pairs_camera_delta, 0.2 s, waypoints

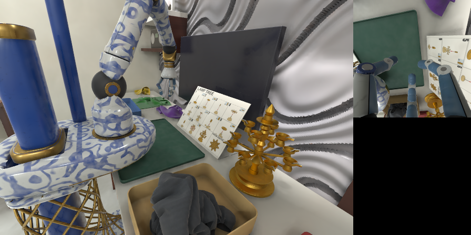R -47 -143 938, -4 92 39, 98 11 -17, 43, tips 0 -43 147, 20 12 147, -20 11 147. Base. Camera 1255, 4 -92 -39

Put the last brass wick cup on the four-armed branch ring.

position x=-25 y=+1 z=+30 rotation rx=+0.7 ry=-6.0 rz=-2.3 grip=-1 thumb thumb_x=+0 thumb_y=+0 thumb_z=+0 index index_x=+0 index_y=+0 index_z=+0 middle middle_x=+0 middle_y=+0 middle_z=+0 | base forward=+0 left=+0 turn_left=+0.0
